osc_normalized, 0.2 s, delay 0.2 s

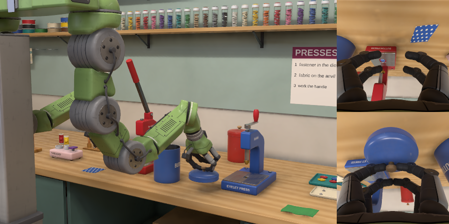R 594 -266 86, 50 -6 -87, 11 99 0, 15, tips 18 -18 130, 18 13 131, -18 7 128, -18 -7 128. L 548 155 121, 47 -1 -88, 2 100 0, 46, tips 18 31 131, 18 -31 130, -18 -31 130, -18 31 130. Camera -763 -949 511, 84 52 -14, 53 -85 0

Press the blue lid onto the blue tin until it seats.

[0.012, 0.149, 0.243, 0.010, -0.002, 0.060, 0.99, 0.000, 0.016, -0.012, 0.000, -0.007, -0.013, 0.000, -0.015, -0.009, 0.000, 0.014, -0.008, 0.000, 0.000, 0.000, 0.000, 0.000, 0.000, 0.27, 0.000, 0.000, 0.000, 0.000, 0.000, 0.000, 0.000, 0.000, 0.000, 0.000, 0.000, 0.000]
